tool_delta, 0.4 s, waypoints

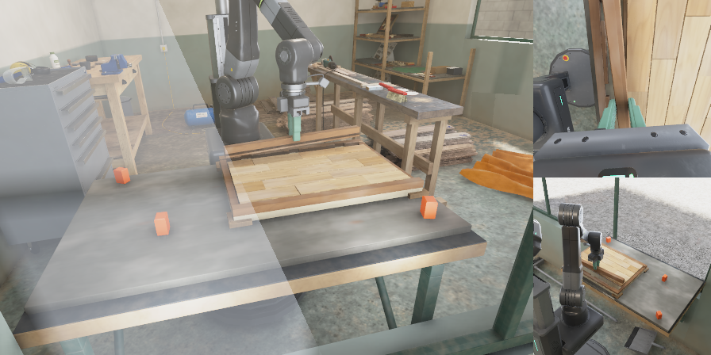R 65 327 953, 0 100 0, 30 0 -95, 21. Base. Camera 1226, -2 43 90, 100 5 0

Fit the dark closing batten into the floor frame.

R513486504500500510479 B500500500
